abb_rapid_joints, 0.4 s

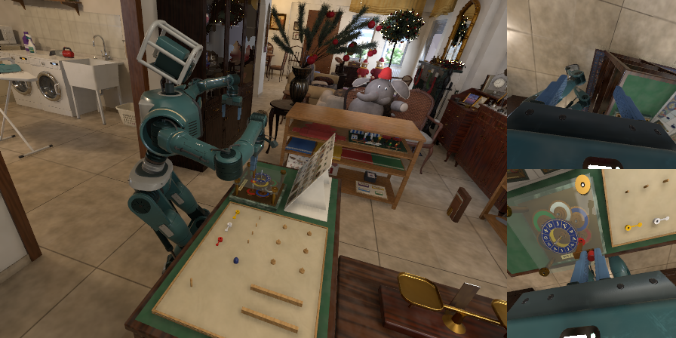R joints 86 43 -76 115 -87 101 94, 400 -154 180, -1 0 -100, -38 -92 0, 12. L joints 142 88 -119 128 -74 107 110, 299 361 240, 0 0 -100, 92 -38 0, 86. Torso joints 364. Base. Camera 281 -1164 714, 10 88 -47, 99 -7 9
T_ROB_R: MoveAbsJ [86.4,43.1,-76.3,114.8,-87.2,101.5,94.2], vmax, fine, tool0;
T_ROB_R: g_MoveTo 12.4;
T_ROB_L: MoveAbsJ [142.3,88.1,-119.0,128.2,-73.6,107.0,109.9], vmax, fine, tool0;
T_ROB_L: g_MoveTo 86.0;
Set_torso [363.5];
Set_base [0.0,0.0,0.0];

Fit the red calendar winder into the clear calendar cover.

T_ROB_R: MoveAbsJ [85.4,43.2,-76.8,115.1,-88.4,100.4,94.1], vmax, fine, tool0;
T_ROB_R: g_MoveTo 0.0;
T_ROB_L: MoveAbsJ [142.3,88.1,-119.0,128.2,-73.6,107.0,109.8], vmax, fine, tool0;
